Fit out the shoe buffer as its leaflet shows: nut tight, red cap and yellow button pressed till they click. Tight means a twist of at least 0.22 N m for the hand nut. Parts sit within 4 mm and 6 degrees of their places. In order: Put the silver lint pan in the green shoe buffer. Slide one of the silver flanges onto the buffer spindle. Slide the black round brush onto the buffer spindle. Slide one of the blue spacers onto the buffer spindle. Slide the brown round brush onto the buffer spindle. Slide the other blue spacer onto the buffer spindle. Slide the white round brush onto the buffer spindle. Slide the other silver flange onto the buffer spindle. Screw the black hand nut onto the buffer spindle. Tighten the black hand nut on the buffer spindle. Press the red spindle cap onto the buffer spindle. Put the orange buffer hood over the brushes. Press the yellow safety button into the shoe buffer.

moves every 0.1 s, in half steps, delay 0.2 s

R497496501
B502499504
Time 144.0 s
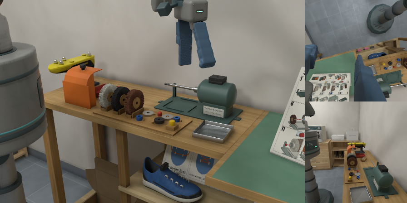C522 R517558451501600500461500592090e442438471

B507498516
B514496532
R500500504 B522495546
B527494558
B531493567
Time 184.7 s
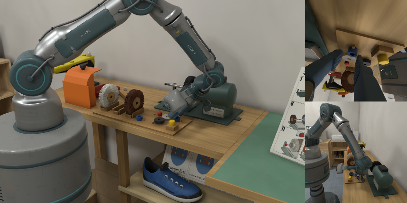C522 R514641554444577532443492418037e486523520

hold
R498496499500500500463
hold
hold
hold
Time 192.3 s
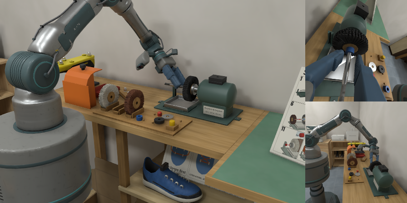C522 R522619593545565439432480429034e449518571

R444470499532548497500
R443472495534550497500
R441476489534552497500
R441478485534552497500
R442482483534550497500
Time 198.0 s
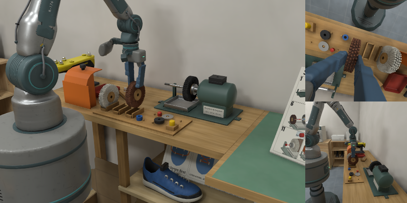C522 R478614582499600501418499557025e431483533

R564502592
R563504591
R557504584
R549504572
R537502551
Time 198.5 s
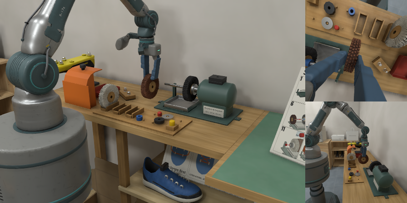C522 R493614604499600500418499557025e443495549

R523500532
R511498516
hold
R499496497501500498500
R499496497
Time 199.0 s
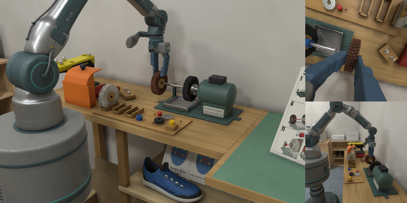C522 R501615614499600501418499557025e447501554

hold
R505496493
R512496488
R513494486
R512496488498500499500
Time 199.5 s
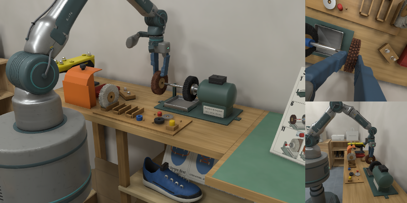C522 R501615614500600501418499557025e447500553

R511496490
R508498492
R505496493
hold
hold
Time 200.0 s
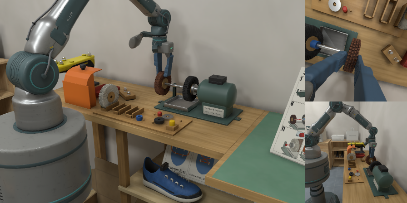C522 R505615611500600500418500557025e449501552

hold
R511498490
R524498480
R536496472
R542496468
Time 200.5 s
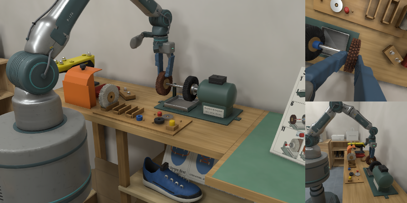C522 R507615609500600500418500557025e450501551

R548496465
R547496464
R541496468
R532496472
R522496479
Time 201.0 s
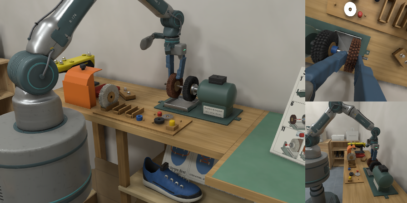C522 R520615600500600501418500557025e456503548

R513496486500500500510
R505496493500500500504
hold
hold
hold
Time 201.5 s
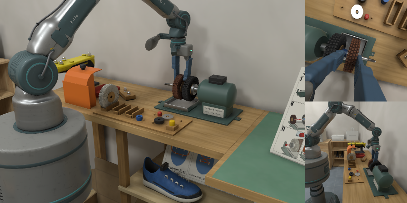C522 R523615598500600501418499557032e458504547

hold
hold
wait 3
R496496500
hold
hold
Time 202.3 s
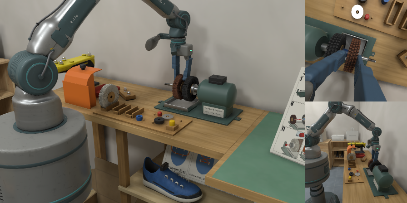C522 R523615598500600501418500557029e458504547

hold
R498490499496500494500
R498480499493500490500
R498474499492500488500
R499478497493502490500
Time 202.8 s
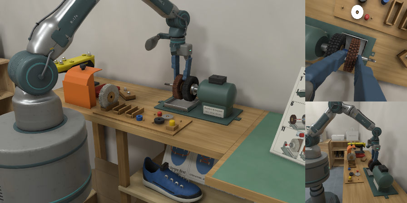C522 R523614598503600499418503557029e456502547

R502486495496500494500
R508494492497500497500
R508498491
R508498492
hold
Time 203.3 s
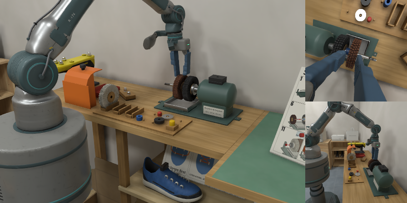C522 R525610597509599495419510557029e455501547

hold
hold
hold
R490486502
R479474504502498501500
R463472495504494502500
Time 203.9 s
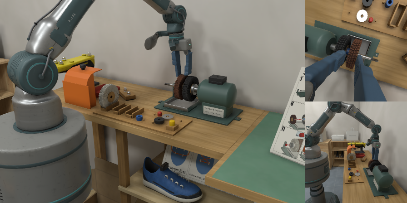C522 R525610597509599495419510557029e455501547

R452482479505486502500
R445492465513474506500
R441498456519462511508
R440504454523452512500
R440508454525448513500
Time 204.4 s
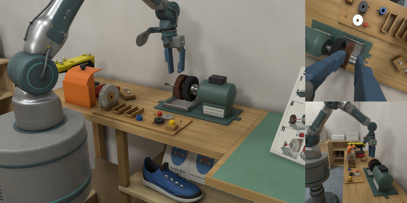C522 R514606592506600503411504545029e446491538

R442510453527446514500
R442512453527444514500
R440514452527442514500
R441518450526442516500
R443520451527444514500
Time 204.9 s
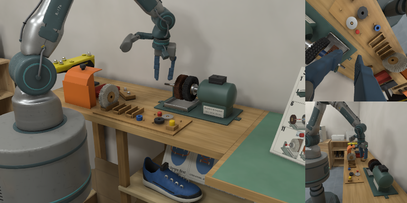C522 R497610578485595527401487490037e444486526

R445522452527444514500
R445526452527444514500
R447532452527444514500
R450540456523448512500
R456546461519454511500
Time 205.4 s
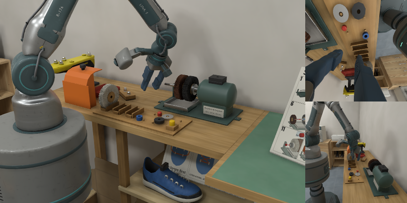C522 R483617566457584535422486439037e454490522

R465552469514466508500
R477554479508480506500
R486548487504490502500
R493540495
R496522498
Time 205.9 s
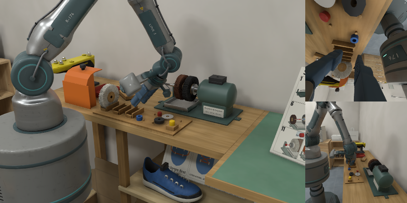C522 R476631558443576531443490419037e467500523

R498506499500500500500
hold
hold
R499510502
R501524503498500499500
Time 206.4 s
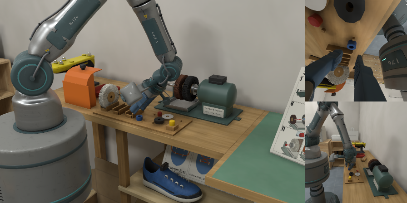C522 R476634558443576531443490418037e469502524

R503532503
R503528503
R501520503
R501512503
R499504502
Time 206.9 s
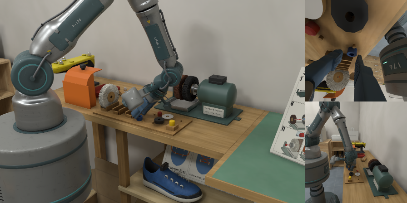C522 R477641559443576530443490418037e473508526

hold
R497498501500500500463
hold
hold
hold
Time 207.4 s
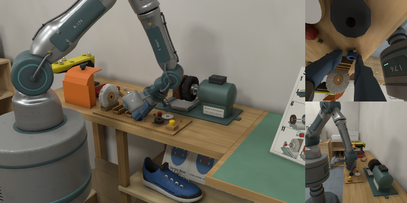C522 R477642559443576530443490418025e474508526

hold
hold
R498482499
R499466502499500497500
R502462516496500494500
R503466534491498492500
